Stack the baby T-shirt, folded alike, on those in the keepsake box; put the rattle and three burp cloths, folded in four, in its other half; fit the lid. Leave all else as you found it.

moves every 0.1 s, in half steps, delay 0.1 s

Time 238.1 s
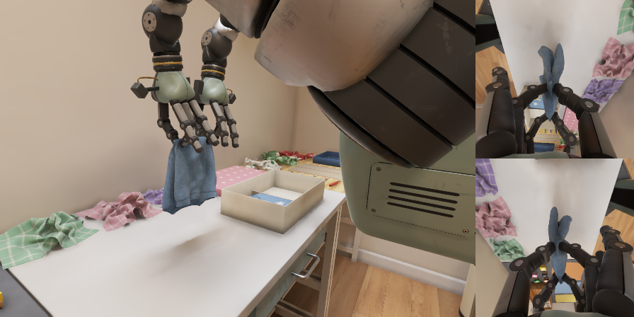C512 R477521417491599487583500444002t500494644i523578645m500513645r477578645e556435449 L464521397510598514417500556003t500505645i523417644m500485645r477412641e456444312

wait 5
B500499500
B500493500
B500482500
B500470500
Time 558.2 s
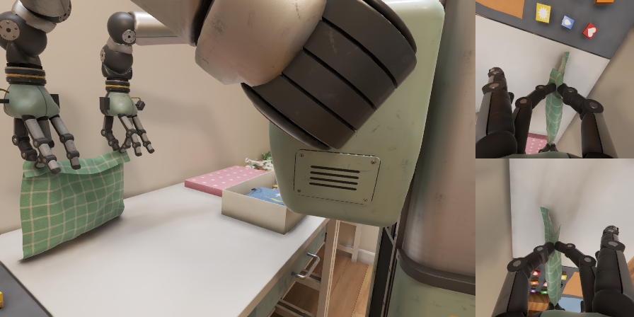C512 R418531430500600497595499469000t500491645i523584643m500506647r477578645e489446455 L399532379501600502407500537000t500512646i523414642m500496647r477422645e441447318

R510460503 L520460500500494498500e516478504
R506468503 L516468500
R506478503 L510478499500496500500
R504484500 L508486501
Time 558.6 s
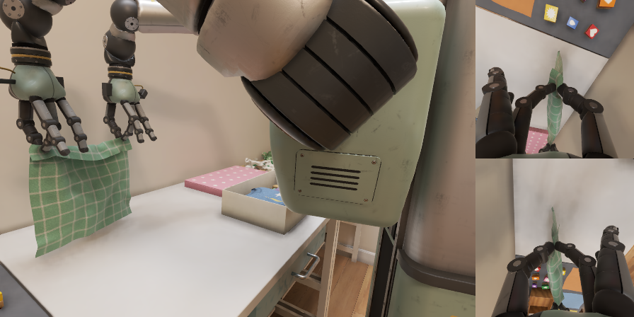C512 R419523430500600496595499468000t500491645i523584643m500506647r477578645e492441454 L402524379502600502406501534000t500512646i523414642m500496647r477422645e445441317

R504492500500502500500
hold
L502498498
R502500498
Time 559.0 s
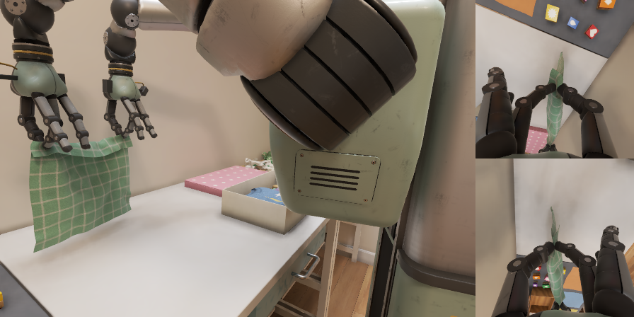C512 R420522431500600496595499467000t500491645i523584643m500506647r477578645e493440454 L402523380501600502406501533000t500512646i523414642m500496647r477422645e446440317

hold
hold
hold
hold
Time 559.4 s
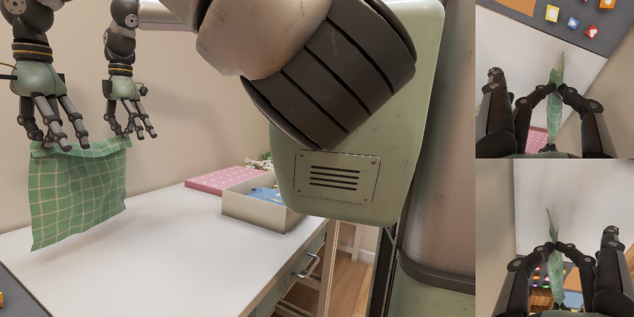C512 R419522431500600496595499467000t500491645i523584643m500506647r477578645e493440454 L402523379501600502406501533000t500512646i523414642m500496647r477422645e446440317

hold
B500500499
B497502490
B493506473
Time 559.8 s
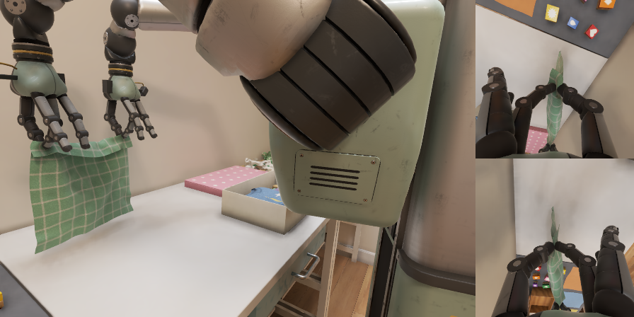C512 R420522431500600496594499467000t500491645i523584643m500506647r477578645e493440454 L402523380501600502406501533000t500512646i523414642m500496647r477422645e446440317

B489511456
B487514445
B486514441
B486513445
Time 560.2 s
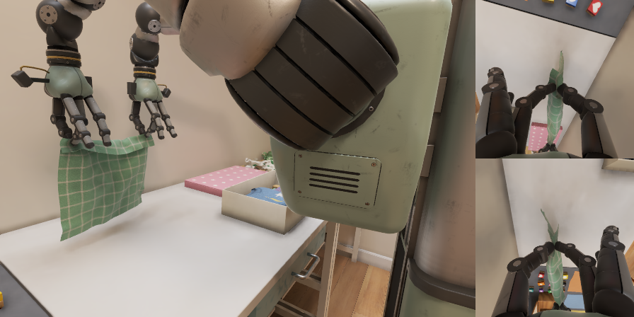C512 R437521444499600497588499452000t500491645i523584643m500506647r477578645e513440455 L412522397502600502412500548000t500512646i523414642m500496647r477422645e443440327

B489510456
B493507471
hold
hold
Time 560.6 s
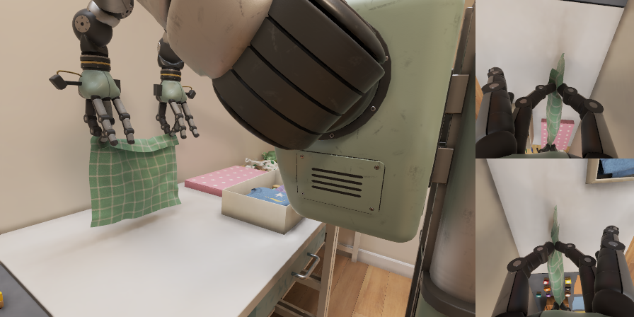C512 R448522450499600497583499444000t500491645i523584643m500506647r477578645e524440454 L418523405502600502417500556000t500512646i523414642m500496647r477422645e443440333

hold
L504498498502500500500
hold
hold
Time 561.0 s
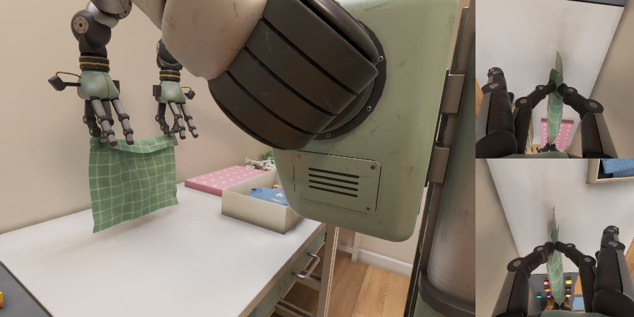C512 R447522450499600497583499444000t500491645i523584643m500506647r477578645e524440454 L417523405502600502417500556000t500512646i523414642m500496647r477422645e443441333

hold
L500500500
hold
hold
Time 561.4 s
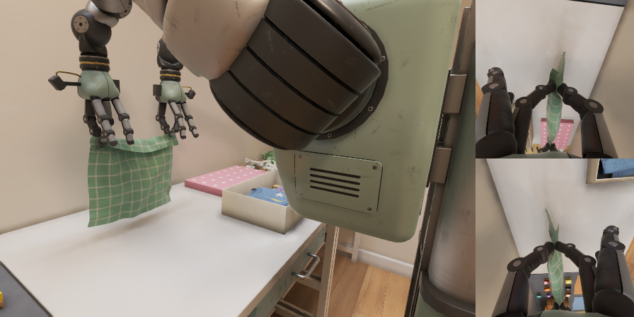C512 R447522450499600497583499444000t500491645i523584643m500506647r477578645e524440454 L417523405502600503417500556000t500512646i523414642m500496647r477422645e443441333

hold
hold
R504504498 L504504498
R508514497 L506512497
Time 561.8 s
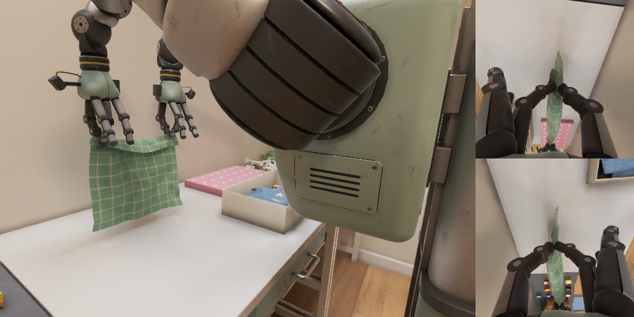C512 R447522450499600497583499444000t500491645i523584643m500506647r477578645e524440454 L417523405502600503417500556000t500512646i523414642m500496647r477422645e443441333

R515522495 L509520495
R519526494 L513524491
R525528488 L521526486500500498500
R532530483498500500500 L528528481
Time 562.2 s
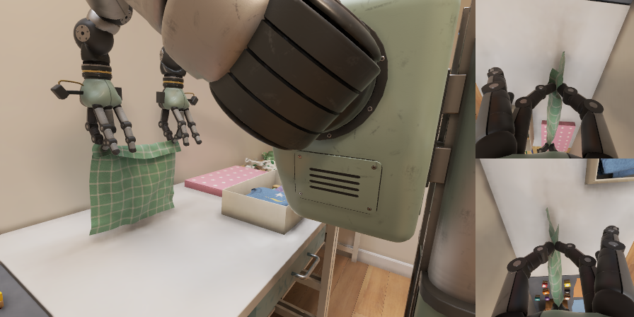C512 R450527449499600497583499444000t500491645i523584643m500506647r477578645e525442457 L419528404502600502417500556000t500512646i523414642m500496647r477422645e441442331

R536528477498500498500 L532528477498500496500
R537528475498500496500 L534528477496500496500
R535528475498500496500 L532528477
R532530479 L532530479498500498500
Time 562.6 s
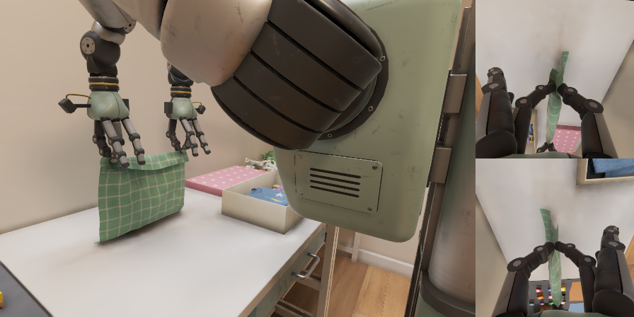C512 R457534444501600496583497444000t500491645i523584643m500506647r477578645e528444462 L426534399505600501417503556000t500512646i523414642m500496647r477422645e438445327

R532534479498500498500 L530532479
R532534479 L530534479
R532534479498500500500 L530534479
R530534479498500500500 L530536481500500498500
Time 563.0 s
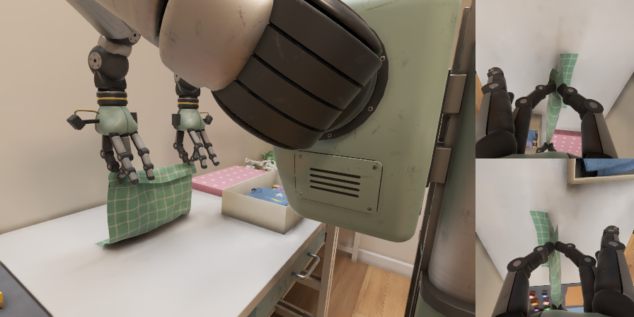C512 R464541440502600495583496444000t500491645i523584643m500506647r477578645e530448466 L433542395505600501417504556000t500512646i523414642m500496647r477422645e435448323

R530536481 L528536481498500498500
R530536481498500498500e501514508 L528536481e492512497
R530536481 L528536481
R530534481 L528534481500500498500
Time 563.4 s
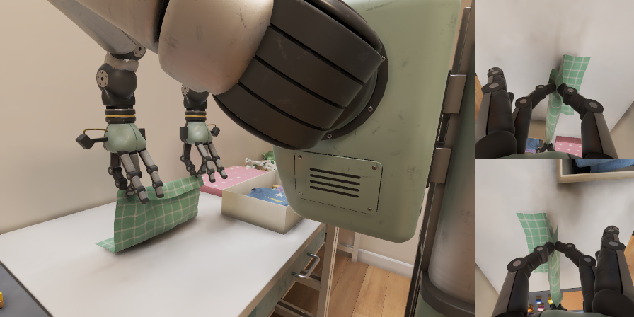C512 R470550436503600494583494444000t500491645i523584643m500506647r477578645e532451470 L439550391506600500417505556000t500512646i523414642m500496647r477422645e432452321

R530534479 L530534479
R532536479 L530536479
R532534481498500498500 L530534479
R532532481 L530534479498500498500
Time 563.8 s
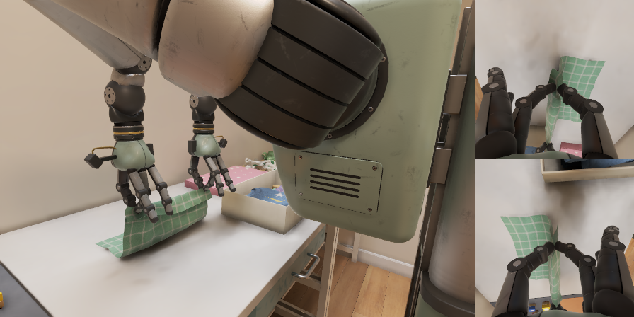C512 R476558431503600494583494444000t500491645i523584643m500506647r477578645e532455472 L445558387507600500417506556000t500512646i523414642m500496647r477422645e430456319

R532532479498500498500 L532532479
R532532479 L532532479498502498500
R532532479498500498500 L530532479
R532532479 L532534479498500498500
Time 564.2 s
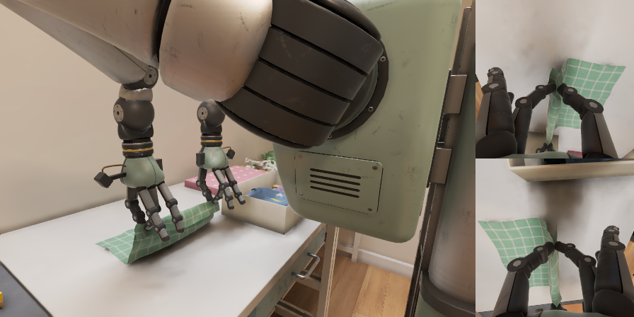C512 R483565427505600493583492444000t500491645i523584643m500506647r477578645e531460474 L452566382509600498418508556000t500512646i523414642m500496647r477422645e428461319

R534532477 L532532477e495516508
R534530477498500498500 L532530477
R534528477 L534528477498500498500
R534526477498500498500e492514499 L534526477498500496500
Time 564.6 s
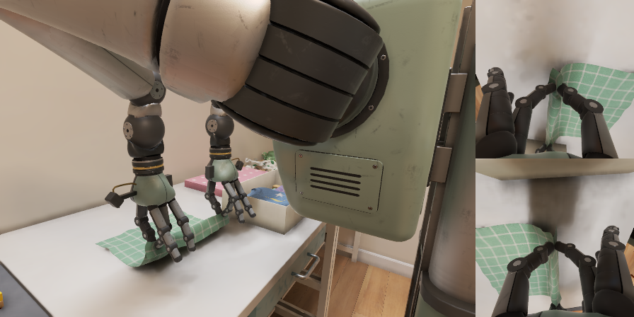C512 R490573422506599491582490444000t500491645i523585643m500506647r477578645e530464475 L459573377510599498418510556000t500512646i523414642m500496647r477422645e427464320

R532522479496500496500 L530522479498500496500
R528516483496500496500 L528518481496500496500
R521510486 L521510486
R515506491498500498500 L515506491
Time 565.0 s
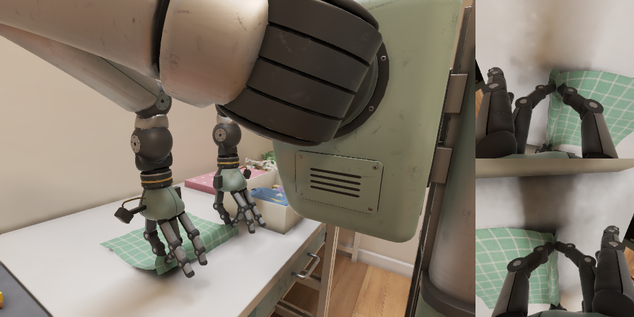C512 R496577418509599490582487445000t500491645i523585643m500506647r477578645e529468476 L465578373513599495418513555000t500512646i523414642m500496647r477422645e426468320

R509502495 L509502495
hold
R502500498
hold
Lt500482492i500497498m500523487
R500498498502500502500t500507496m500486492r500506497 Lt500490495i500496497m500513492r500494497
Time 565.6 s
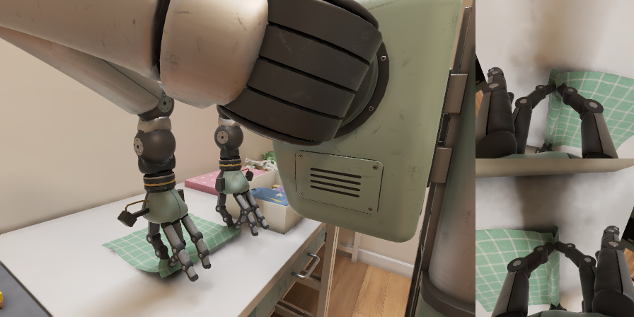C512 R498578417510599489582486445000t500491645i523585643m500506647r477578645e529469476 L467579372513599495418514555000t500512646i523414642m500496647r477422645e425469321

Rt500493499i500511493m500505498r500514492 Lt500504498i500489492m500494498r500483491
R502498500502500502500t500484500i500517487m500518500r500519489 L502498498t500514499m500481499r500481488
R502498500502500502500t500482501m500520501r500515490 L502498498502500502500t500516500i500485488m500479500r500485490
Rt500487501i500510492m500515501r500511492 Li500490492r500490492
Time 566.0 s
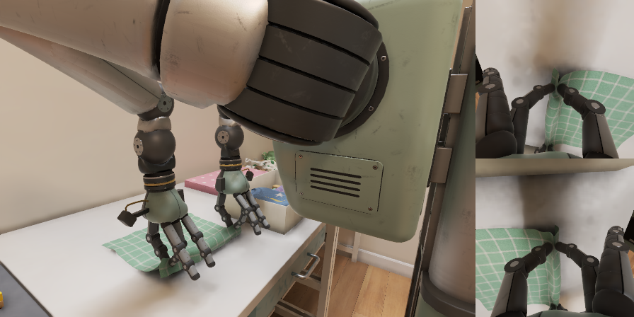C512 R498578417508599490582488445016t500482644i523594637m500515646r477594636e529468476 L467578372513599495418513555016t500518645i523406636m500485646r477406636e425469320

Rr500507494 Lt500506500m500493500r500494495
Ri500507494m500502500 Lm500498500
Rt500499500i500504496
hold
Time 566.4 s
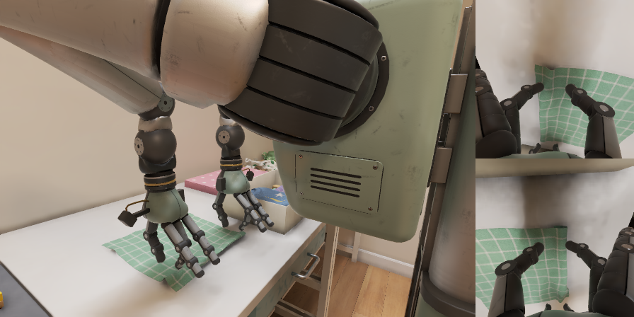C512 R498578417508599490582488445035t500473645i523600631m500526647r477602630e529468476 L467578372512599496418512556035t500527645i523398630m500475646r477398630e425469320

hold
R502490498502500500500 L502490498
R502480500 L502480498500500502500
R500472500504498502500 L500470500500500504500
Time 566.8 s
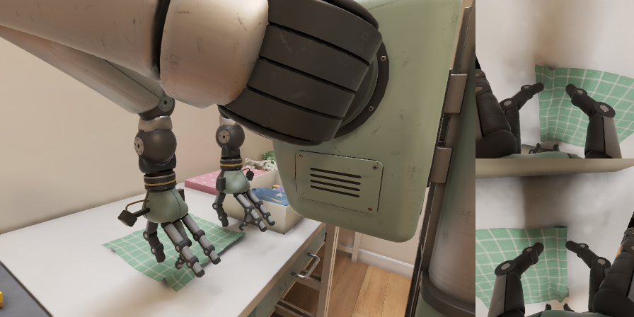C512 R498577417508599491582488444035t500473645i523602629m500526647r477602629e529467475 L467577372512599496418512555035t500527645i523397629m500475646r477398629e426468320

R498468502 L498466502499502506500
R493474507506500503500 L492472503501500506500
R487484513506500505500 L487484509501500506500e506482503
R472490517506500505500 L474490516501500508500e507484511
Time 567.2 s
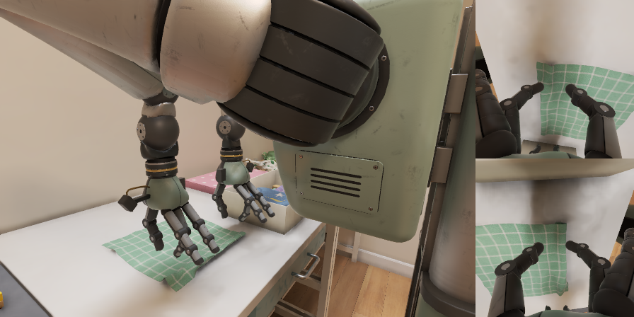C512 R497571418506600494583491445035t500473645i523603629m500526647r477602629e530463474 L466572373509600496418509556035t500527645i523397629m500475646r477398629e427464319

R463494525506500505500 L466496523501500508500e505492513
R459500526506500505500 L461500526503500506500
R461502524506500505500 L463502525503500506500
R470506521 L470506519
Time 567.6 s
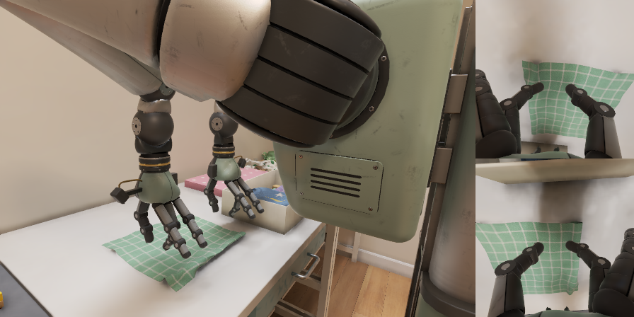C512 R489570423503600498583496444035t500473645i523603629m500526647r477602629e529462473 L458571377503600498417504556035t500527645i523397629m500475646r477398629e428462321

R476510516502500502500e490502495 L476510516502500504500
R483510510502500502500 L485510513
R489506507 L491508509502500502500
R496502504 L496504504
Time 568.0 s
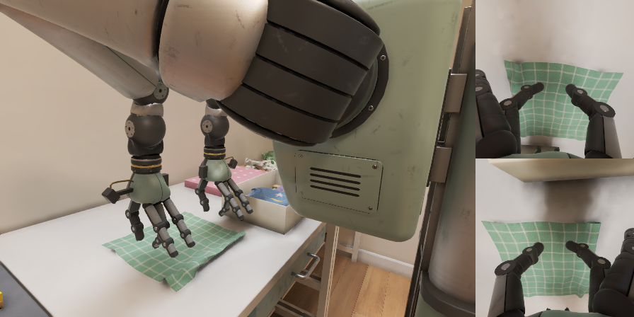C512 R483572427502600500583498445035t500473645i523603629m500526647r477602629e527463472 L452573381501600499417501556035t500527645i523397629m500475646r477398629e428463323

R500500500
R502500498500500502500
hold
R502498500
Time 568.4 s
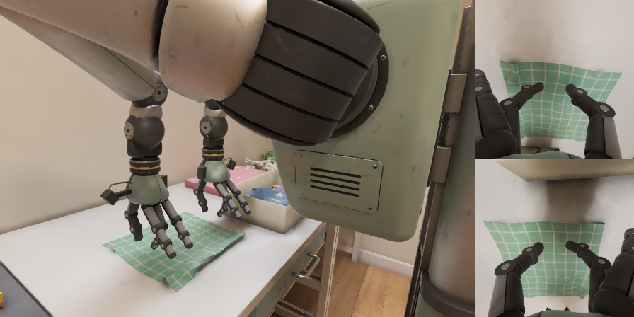C512 R483573428501600500583499445035t500473645i523603629m500526647r477602629e527463473 L452573382500600499417501556035t500527645i523397629m500475646r477398629e428464324

hold
R502502500 L500502498
R504506500500502500500 L498508498
R504512500500504500500 L496514496502502500500
